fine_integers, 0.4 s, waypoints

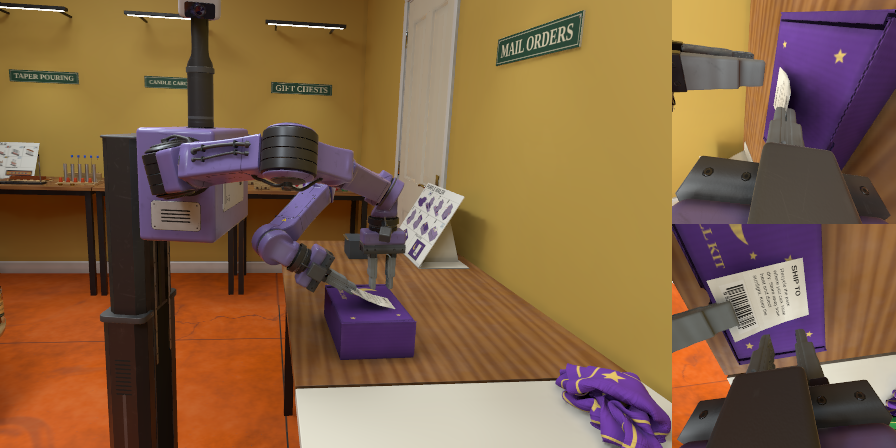R 495 -113 953, 2 0 -100, 98 20 2, 29. L 424 -85 928, 85 18 -50, -49 -11 -87, 0. Base. Camera 440 -1245 1306, -5 98 -19, 100 5 4
49500,-11343,95272,19767,24297,198,2851,42433,-8522,92839,-17113,13827,-8058,35,0,0,0

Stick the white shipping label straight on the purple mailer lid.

48700,-7099,90804,19922,24276,-11,2851,41937,-8520,90329,-17129,13850,-8049,0,-13,0,7
